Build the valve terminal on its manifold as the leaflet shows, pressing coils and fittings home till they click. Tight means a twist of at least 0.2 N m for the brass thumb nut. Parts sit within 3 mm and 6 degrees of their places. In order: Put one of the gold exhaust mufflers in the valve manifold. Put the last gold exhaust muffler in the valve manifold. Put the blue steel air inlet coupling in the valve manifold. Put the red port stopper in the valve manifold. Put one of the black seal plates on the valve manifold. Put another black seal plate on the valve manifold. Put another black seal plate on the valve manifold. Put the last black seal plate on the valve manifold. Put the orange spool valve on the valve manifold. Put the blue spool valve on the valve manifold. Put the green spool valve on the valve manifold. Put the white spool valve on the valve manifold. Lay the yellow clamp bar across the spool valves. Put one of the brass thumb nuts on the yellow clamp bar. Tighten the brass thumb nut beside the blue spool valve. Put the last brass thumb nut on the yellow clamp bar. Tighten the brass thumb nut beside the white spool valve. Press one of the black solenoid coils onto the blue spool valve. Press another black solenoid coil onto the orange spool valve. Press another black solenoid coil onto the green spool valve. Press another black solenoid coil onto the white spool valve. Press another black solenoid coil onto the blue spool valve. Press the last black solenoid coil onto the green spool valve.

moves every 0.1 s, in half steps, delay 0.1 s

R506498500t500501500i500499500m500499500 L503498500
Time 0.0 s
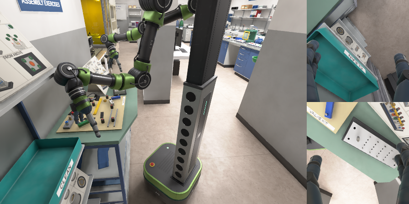C531 R421604560500600500421500562126t500425646i512574647m488574647e489523554 L433610372500600500579500438126t500575645i512426647m488426647e485576434

R500506500501502504500t500509500i500491500m500491500 L516484507492504508500
R490520501503504511500t500512500i500488500m500488500 L538460518480508520500
R477520511504508521500t500511500i500489500m500489500 L559458517477506523500
R467506524507508530500t500510499i500490499m500490499 L569474502483498514500
R463488537508508537500t500511500i500489500m500489500 L579500483493486504500
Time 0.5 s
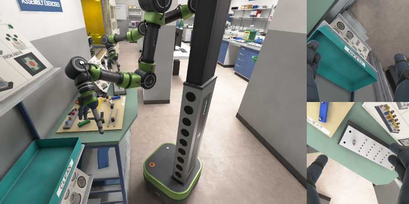C531 R417607562491600502424492564104t500439646i512560647m488560647e491528555 L440605374490599490577501436126t500575645i512426647m488426647e495579442

R465472541511508540500t500511500i500489500m500489500 L589518468501478499500
R470460541511508542500t500512500i500488500m500488500 L599528461504472496500
R482450541513508544500t500511500i500489500m500489500 L605530458506470494500
R494442540511508545500t500511500i500489500m500489500 L608530458504470493500
R507434541511508545500t500511500i500488500m500488500 L608530458504470493500
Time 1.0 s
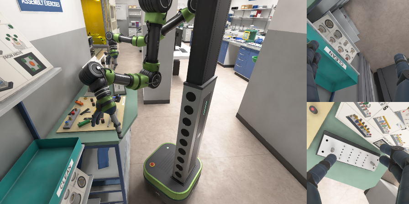C531 R410599570462592512434465567070t500456646i512543647m488543647e504546555 L460610366494599491588501452126t500575645i512426647m488426647e500580444

R518426541511508545500t500512500i500488500m500488500 L603528459504472493500
R524420538513506544500t500512500i500488500m500488500 L595526462504474493500
R527418535513506544500t500512500i500488500m500488500 L572520470503480494500
R527418535511506542500t500512500i500488500m500488500
R521434527510506533500t500506499i500495499m500495499 L518504493
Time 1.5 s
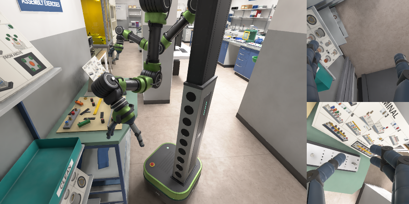C531 R413583579436574521453441565035t500474646i512525647m488525647e518560554 L477615359499600493594498467126t500575645i512426647m488426647e501580442

R514460517506504520500t500517494i500487496m500487496
Rt500505498i500496499m500496499
Rt500513495i500490497m500490497
Rt500494503i500504502m500504502
Rt500502500i500498500m500498500
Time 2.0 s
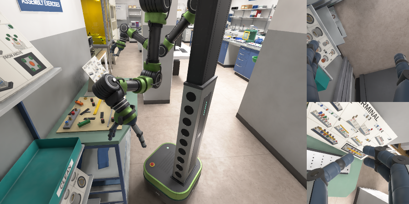C531 R415578581431568524459436565012t500487642i512515644m488515644e522562554 L478615359500600493594498467126t500575645i512426647m488426647e501580442

Rt500492503i500505502m500505502
Rt500495502
R506496500t500495502i500503501m500503501 L506498500
hold
hold
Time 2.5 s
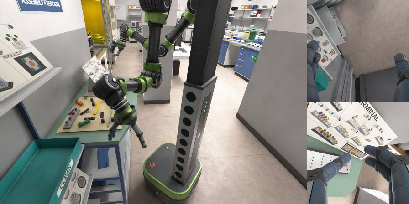C531 R415577581431568524459436565024t500479645i512520646m488520646e522563554 L478615359500600493594498467126t500575645i512426647m488426647e501580442

R504498501
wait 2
B500500501
B500500505
L503498500 B501499514
B501498524
L503498500 B502497533
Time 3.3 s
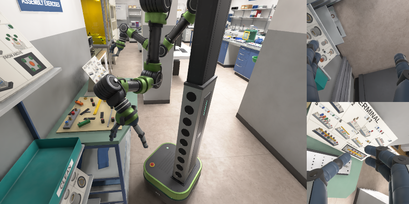C531 R412577577430568522457436563024t500479645i512520646m488520646e519563553 L482615357500600493595498470126t500575645i512426647m488426647e503580441

B502496541
B502496550
B503495557
B504495563
B504494569
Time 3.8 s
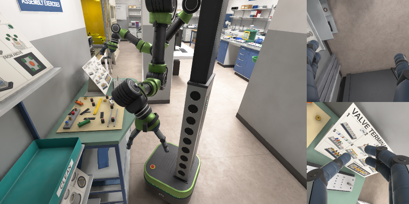C531 R397577552427568509446435555024t500479645i512520646m488520646e506563548 L506615348501600493599498488126t500575645i512426647m488426647e512580434

B503494574
B504494577
B504494579
B504493580
B504493581
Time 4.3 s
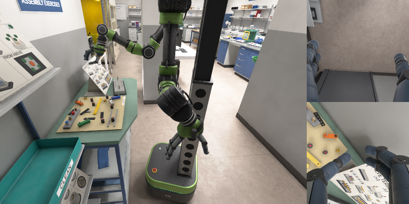C531 R384577508428568488433436537024t500479645i512520646m488520646e489563534 L546615343503600494599498517126t500575645i512426647m488426647e528580427

B505494580
B504494577
B504494574
B503494570
B503495564
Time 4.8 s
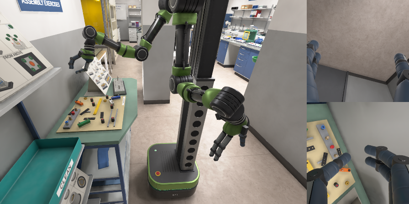C531 R383578461434568467425436516024t500479645i512520646m488520646e476563517 L586615351505600495589498545126t500575645i512426647m488426647e545580426

B503495557
B503496550
B502497543
B502497534
B501497525
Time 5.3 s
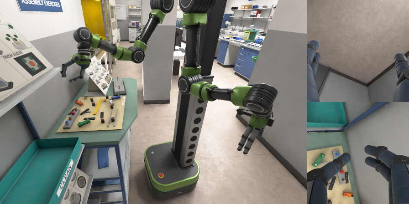C531 R391578430442568455424436501024t500479645i512520646m488520646e471563505 L612615362506600496579498561126t500575645i512426647m488426647e555580427

B501499515
B500500506
hold
hold
hold
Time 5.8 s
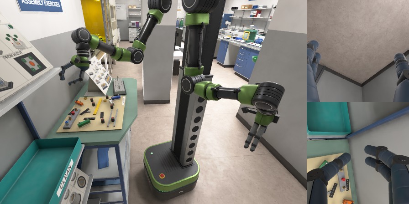C531 R393577425444568453424435498024t500479645i512520646m488520646e471563503 L616615365506600496577498564126t500575645i512426647m488426647e556580428

R501502504 L500502503
R501510504e499512499 L500510503e500512500
R501524504e499526499 L501526504e500526500
R501540501e499542499 L503540503e500542500
R501554501e500550500 L503554503e500550500
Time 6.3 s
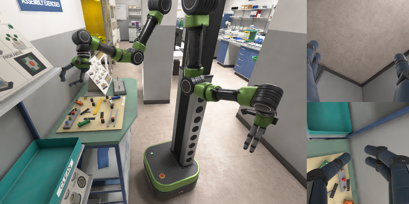C531 R393581425444568453424436498024t500479645i512520646m488520646e471566503 L616619365506600496577498564126t500575645i512426647m488426647e556583428

R501564501e501554501 L501564501e499554501
R501560504e501556501 L500562503e499554501
R501556504e500554500 L500556503e499554501
R501552504e500554500 L500552503e500554500
R501552504e499552499 L501552501e500554500
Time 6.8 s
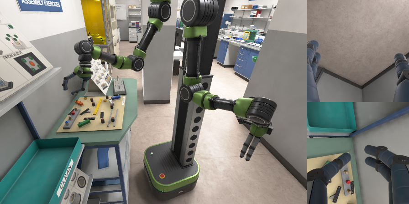C531 R393594425444568453424436498024t500479645i512520646m488520646e471578503 L616631365506600496577498564126t500575645i512426647m488426647e556594428

R503552503e499552499 L501552501e500554500
R501550501e499552499 L501550501e500554500
R501552501e499552499 L503552503e500554500
R500552503e499552499 L501552504e500554500
R501552504e500554500 L501552504e500554500
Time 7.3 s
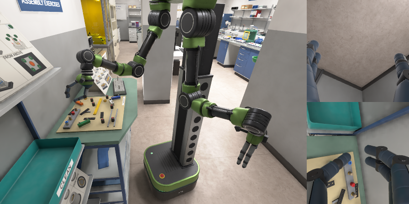C531 R393605425444568453424436498024t500479645i512520646m488520646e471589503 L616643365506600496577498564126t500575645i512426647m488426647e556606428

R501550504e499554499 L500552503e500554500
R503546503e499552499 L501548501e501554499
R501538501e496548496 L501538501e501552496
R501524501e496534496 L501522501e503536497
hold
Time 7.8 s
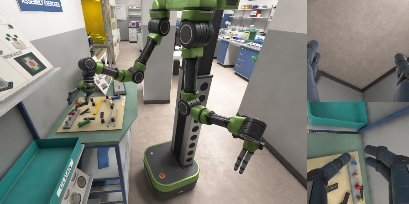C531 R393615425444568453424436498024t500479645i512520646m488520646e471599503 L616652365506600496577498564126t500575645i512426647m488426647e556616428

hold
hold
R500498506500498500500
R493488518499486501500
R484478535499470504500
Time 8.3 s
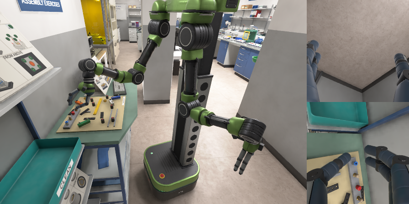C531 R393614425445568452424435496024t500479645i512520646m488520646e470600503 L616652365506600496577498564126t500575645i512426647m488426647e556617428

R476478555499456516500 L500500503
R469482571500446525500
R465490583506442537500
R462494589513440544500
R460500590525442545500
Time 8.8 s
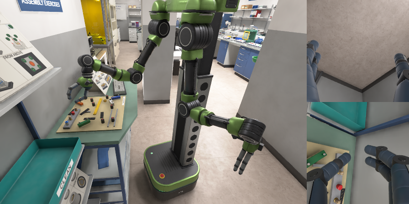C531 R386611439454560434444423470024t500479645i512520646m488520646e468602511 L616652365506600496577498564126t500575645i512426647m488426647e556617428

R459504592537444545500
R459508592547448541500
R459514592552450535500
R459518589559452526500
R459524583565454517500
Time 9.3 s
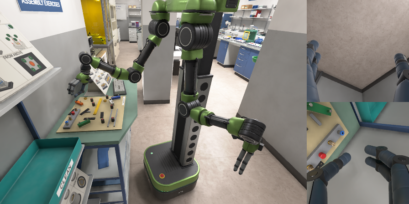C531 R378613458462569438485429431024t500479645i512520646m488520646e465601515 L616652365506600496577498564126t500575645i512426647m488426647e556617428

R460532576568456506500
R466538568568456494500
R470542555565458480500
R476542544562460469500
R479538530557466458500
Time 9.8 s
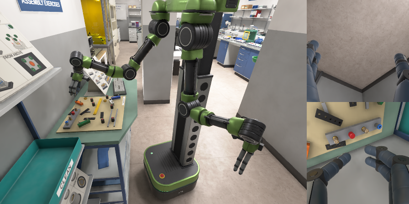C531 R370622472484593467510468406024t500479645i512520646m488520646e455592510 L616652365506600496577498564126t500575645i512426647m488426647e556617428

R484534521550470453500
R490542518542464469500
R494558520533454490500
R499570518523448509500
R500568514516448516500
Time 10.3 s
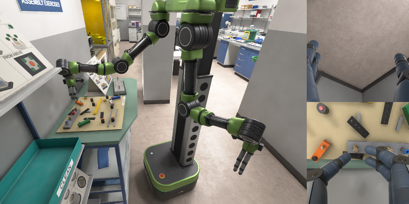C531 R368633477506600495534493406024t500479645i512520646m488520646e447581504 L616652365506600496577498564126t500575645i512426647m488426647e556617428

R501548507508462514500
R501526504
hold
R499502501500498503500
R501500501
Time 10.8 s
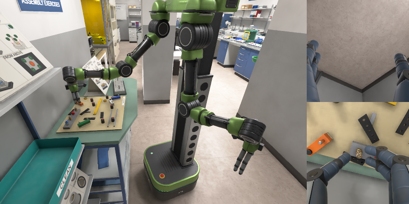C531 R368639477501600500549500413024t500479645i512520646m488520646e452587504 L616652365506600496577498564126t500575645i512426647m488426647e556617428

hold
R494502500
R475506491500496500500
R465518487501494501500
R470534490500494503500
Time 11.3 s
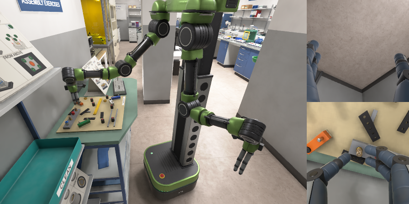C531 R365641476500600500551500414024t500479645i512520646m488520646e449583503 L616652365506600496577498564126t500575645i512426647m488426647e556617428

R487546496
R497546500499498501500
R501538501
R503528503
R501522504
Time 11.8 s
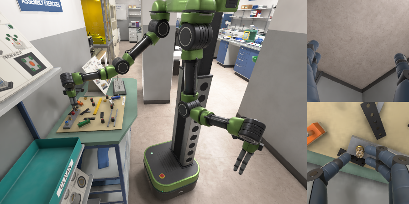C531 R363650475500600500552500415024t500479645i512520646m488520646e447580502 L616652365506600496577498564126t500575645i512426647m488426647e556617428

R500516503
R500510503
hold
hold
hold
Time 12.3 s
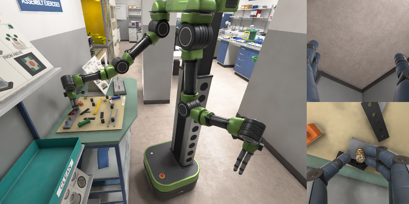C531 R363652475500600500552500415024t500479645i512520646m488520646e446580502 L616652365506600496577498564126t500575645i512426647m488426647e556617428

hold
R503500503t500502500i500498500m500498500
Rt500505500i500496500m500496500
Ri500496500m500496500
R501500501t500505500i500496500m500496500
Rt500505500i500495500m500496500
Rt500505500m500496500
Rt500505500i500495500m500495500
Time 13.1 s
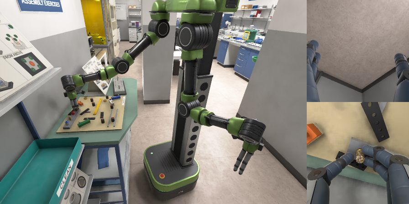C531 R363652475500600500552500415011t500486645i512514646m488515646e446580502 L616652365506600496577498564126t500575645i512426647m488426647e556617428

Rt500505500i500495500m500495500
Rt500500499i500495500m500501500
Rt500503499i500499499m500498499
R501492504t500508497i500496498m500494498
R501484504t500512495i500493497m500490497
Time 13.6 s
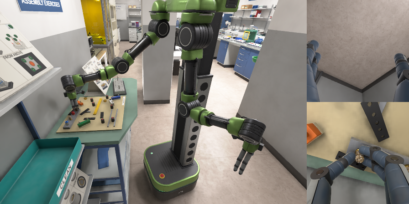C531 R363652475500600500552500415006t500488646i512511647m488513647e446580502 L616652365506600496577498564126t500575645i512426647m488426647e556617428

R501472504t500509496i500494497m500492497
R503458503i500493497m500492497
R504434504t500508497m500492497
R508414511
R525410537
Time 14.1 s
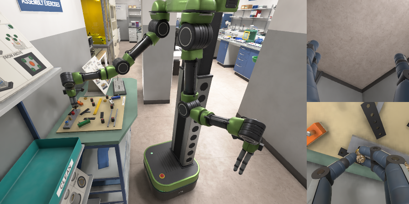C531 R363644475499600500552500415003t500491645i512510646m488511647e448582503 L616652365506600496577498564126t500575645i512426647m488426647e556617428

R545418568499500499500t500510496i500492497m500491496
R564438595t500511495i500491496m500490496
R573452610i500490496
R578468617500500497500m500490496
R579478619
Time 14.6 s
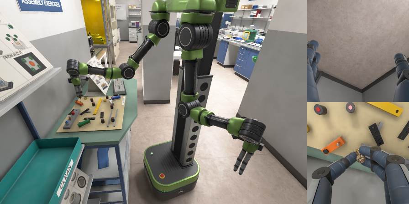C531 R373629491499600499552500415002t500491645i512510646m488511646e459597514 L616652365506600496577498564126t500575645i512426647m488426647e556617428

R579486619
R582490619500500497500
R580492620
R580494620500500497500
R580498620500500497500
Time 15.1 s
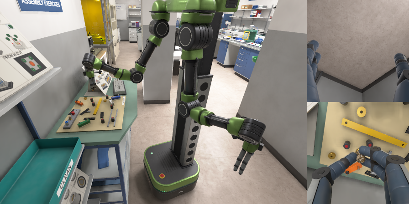C531 R390626515500600498552499415002t500491645i512510646m488511646e474609527 L616652365506600496577498564126t500575645i512426647m488426647e556617428

R579500619
R579502619500500497500
R580504617
R579508616500500497500
R578512612
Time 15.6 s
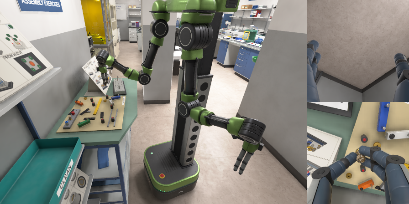C531 R406627540502600498552497415002t500491645i512510646m488511646e490615536 L616652365506600496577498564126t500575645i512426647m488426647e556617428

R565518596
R551522574
R531518545
hold
hold
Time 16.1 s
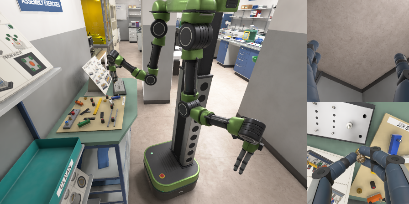C531 R417630556502600498552497415002t500491645i512510646m488511646e500617539 L616652365506600496577498564126t500575645i512426647m488426647e556617428

hold
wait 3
R501500499
hold
hold
hold
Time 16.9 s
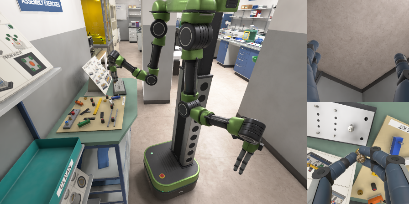C531 R417631556502600498552497415002t500491645i512510646m488511646e500617539 L616652365506600496577498564126t500575645i512426647m488426647e556617428

hold
R511504497499502499500
R520514494499504499500
R518534493497504500500
R511552497
R506560500
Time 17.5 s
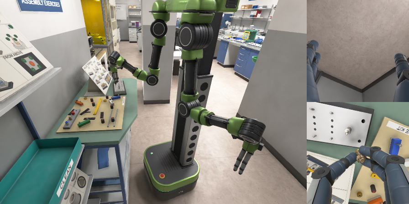C531 R420634555503600497551496414002t500491645i512510646m488511646e504617539 L616652365506600496577498564126t500575645i512426647m488426647e556617428

R501556501
R501544501
R501534501
R501518501500500500500
hold
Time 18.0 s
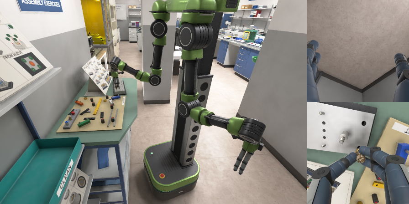C531 R420644555503600497551496414002t500491645i512510646m488511646e508617539 L616652365506600496577498564126t500575645i512426647m488426647e556617428

R501502501
hold
hold
Rt500510496m500489495
hold
R501500501
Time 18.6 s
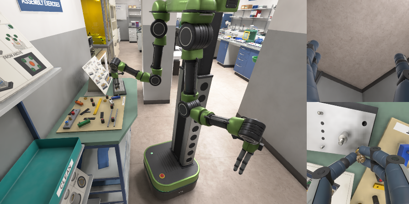C531 R420645555503600497551496414002t500491645i512510646m488511646e508617539 L616652365506600496577498564126t500575645i512426647m488426647e556617428

R501502501
R501504501
R501506501
R501506501
R501508501
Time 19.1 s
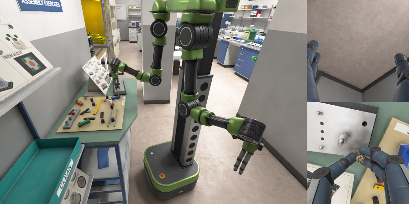C531 R420646555503600497551496414002t500491645i512510646m488511646e509617539 L616652365506600496577498564126t500575645i512426647m488426647e556617428

R501508501
R501508501
hold
hold
hold
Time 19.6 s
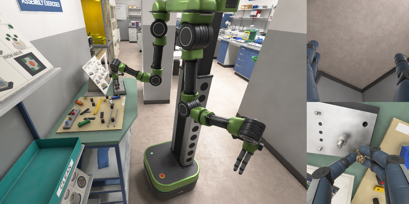C531 R420647555503600497551496414002t500491645i512510646m488511646e509617539 L616652365506600496577498564126t500575645i512426647m488426647e556617428

hold
R500500500t500516492i500486493m500485493
R500502500t500519490i500483492m500483492
R501506501t500520490m500482492
R501510501t500521489m500483493
R501514501
R501516501
